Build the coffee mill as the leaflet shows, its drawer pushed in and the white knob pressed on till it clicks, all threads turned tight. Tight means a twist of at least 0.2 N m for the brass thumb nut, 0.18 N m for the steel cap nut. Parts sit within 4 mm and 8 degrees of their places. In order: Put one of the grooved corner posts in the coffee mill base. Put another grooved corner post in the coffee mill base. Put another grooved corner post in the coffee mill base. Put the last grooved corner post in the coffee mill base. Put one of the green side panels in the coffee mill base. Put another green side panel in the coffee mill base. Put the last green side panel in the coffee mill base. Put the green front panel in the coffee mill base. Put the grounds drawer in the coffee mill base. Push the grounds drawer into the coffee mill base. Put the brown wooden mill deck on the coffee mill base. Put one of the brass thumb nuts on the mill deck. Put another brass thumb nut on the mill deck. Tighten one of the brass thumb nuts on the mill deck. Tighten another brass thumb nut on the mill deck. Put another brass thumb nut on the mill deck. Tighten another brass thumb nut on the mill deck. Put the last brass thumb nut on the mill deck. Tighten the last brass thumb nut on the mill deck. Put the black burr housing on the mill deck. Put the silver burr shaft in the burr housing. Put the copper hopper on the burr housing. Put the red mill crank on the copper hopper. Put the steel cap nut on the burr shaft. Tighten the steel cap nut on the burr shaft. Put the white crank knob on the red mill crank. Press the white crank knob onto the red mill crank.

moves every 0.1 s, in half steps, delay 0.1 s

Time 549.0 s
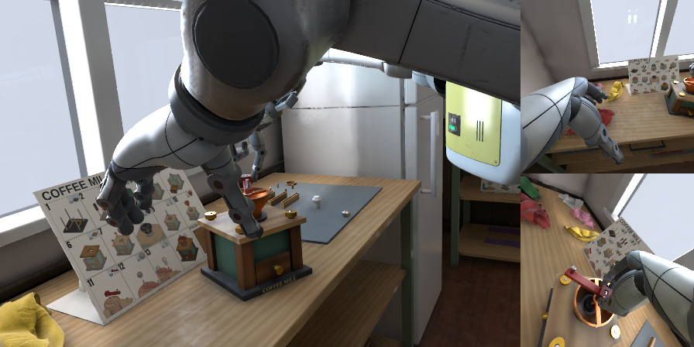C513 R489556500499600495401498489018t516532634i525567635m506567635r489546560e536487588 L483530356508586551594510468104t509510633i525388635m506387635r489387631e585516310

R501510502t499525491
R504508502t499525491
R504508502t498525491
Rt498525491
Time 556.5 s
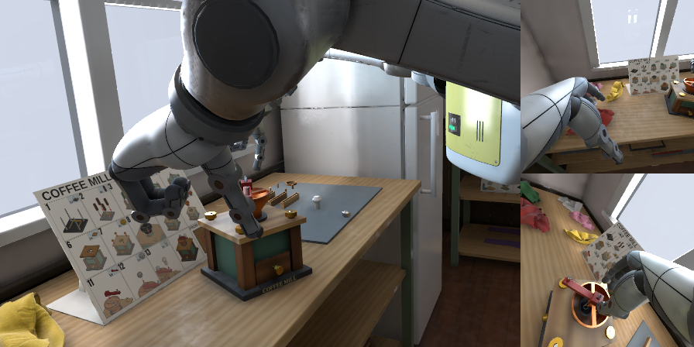C513 R489550500499600495401498490038t514521635i524583637m506569631r489543571e537484589 L483530356508586551594510468074t509510633i517388634m507453580r489457571e585516310

Rt496474497i494524496m501484457
Rt498484497i495512497m501496475
Rm501498491
Rm500499495
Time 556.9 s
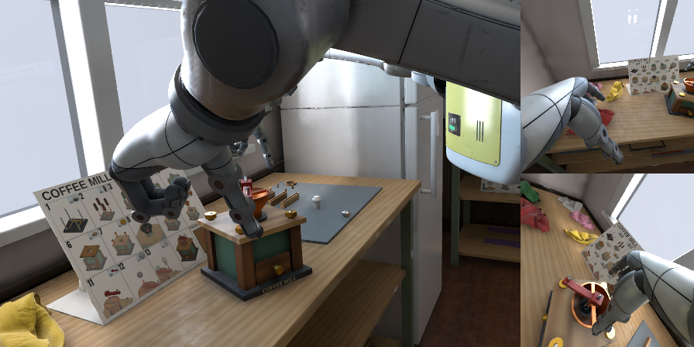C513 R489550500499600495401498490073t509491633i517612634m506548585r489543571e537484589 L483530356508586551594510468074t509510633i517388634m507453580r489457571e585516310

hold
hold
hold
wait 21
R505506526501512502500t501505501i500495501 L505504526504498499500t501495501i500508502
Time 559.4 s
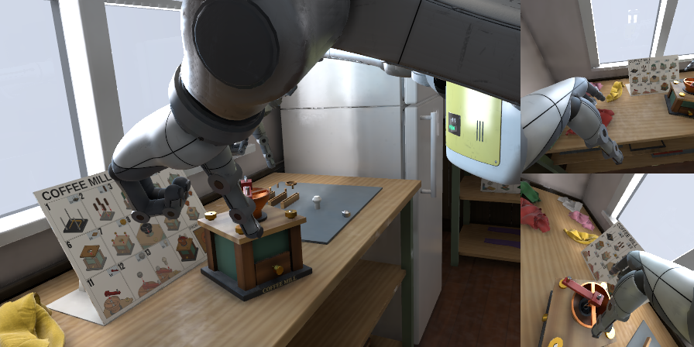C513 R489550500499600495401498490073t509490633i516612634m506547580r489543571e537484589 L483530356508586551594510468074t509510633i517388634m507453580r489457571e585516310

R506516552501524502500t501508501i500491501 L507512550511496498500t501492501i500511502
R509528578500534500500t502510500i500489500 L511518577517494496500t502490501i500513501
R511534596502544499500t502510500i500490500 L511522596521490496500t502490500i500511500
R516538603502548499500t502510500i500490500 L511526603523490494500t502491500i500509500
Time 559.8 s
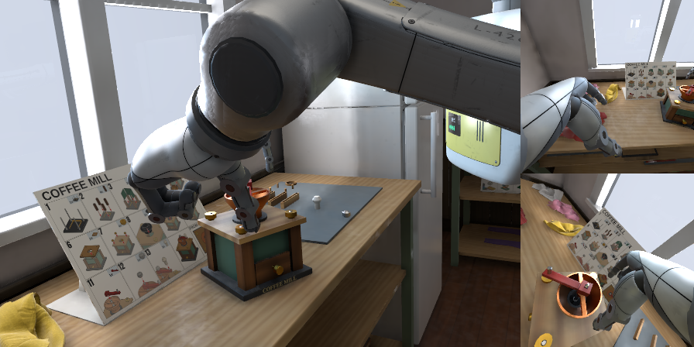C513 R490554512498600496400498509057t510500634i517600635m506547580r489543571e541485593 L484533368508581558596510472057t510500634i517401636m507453580r489457571e586519311

R517540601502550499500t502510500i500490500 L511528603523490494500t502491500i500509500
R522540601502552499500t502510500i500490500 L513528602523490494500t502491500i500510500
R526542600502554499500t502511500i500490500e532508522 L513528602524490496500t502490500i500510500
R532542599502554499500t502510500i500489500 L511528603524490496500t502491500i500510500
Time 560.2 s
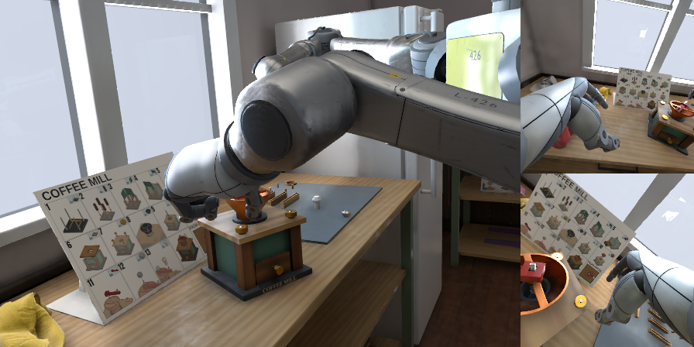C513 R493563534497600497411499546038t512512634i517587635m506547580r489543571e550487600 L486539391507570571598509481039t512489634i517414636m507453580r489457571e586527312

R539542594503556498500t502509500i500494500 L511528603523490494500t502491500i500505500
R547544589503558498500t501507500i499495500 L512528605523490494500t501492500i499506500
R554546584502558499500t499498500i500497500 L514528604524490496500t501497500i500502499
R564546578502558499500t500506499i501488498m500501498r500500498 L513528602524490496500t500489498i501518496m500500499r500500499
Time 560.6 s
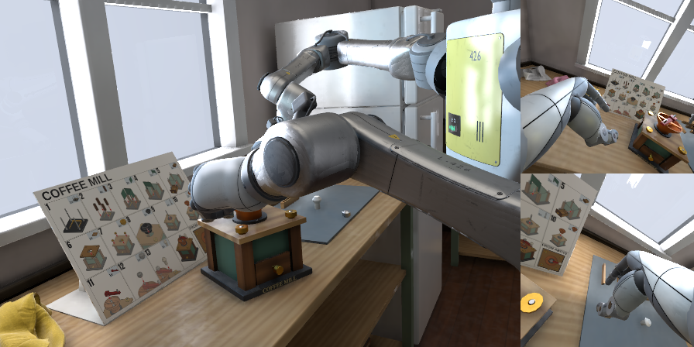C513 R502572554497600499437499578023t514523634i516579636m506546580r489543571e557490605 L488545414504557582599508490024t514478634i516422636m507453580r489457571e582542318

R572544572502558499500t500500501i500497500m500501500r500500501 L513528602524490496500t500501500i500502500m500499500r500499500
R578544563501556497500t500501500r500500501 L511528603523490494500t500499500m500500501r500499500
R584544557501556497500t500509499i500494499m500500499r500501500 L511528603523490494500m500500501r500500501
R589542551501554497500t500502500i499501500m500500501r500501500 L513528602523490494500
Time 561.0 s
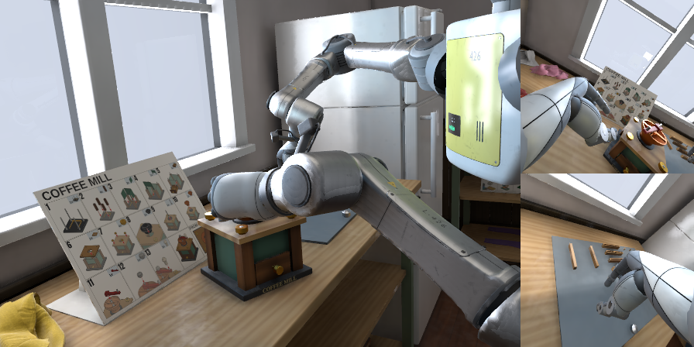C513 R517582569498600499475500597021t514524634i517575635m506547580r489543571e565493609 L490550437500541591600505498020t514475634i516426636m507453581r489456571e578567335

R594542543501554497500m500500501r500500501 L513530602523490494500
R597540537501552497500r500499501e523508509 L511528599519490497500
R599540533501552497500i500502500 L506526592515492497500
R599538530501550497500 L504520574509496499500
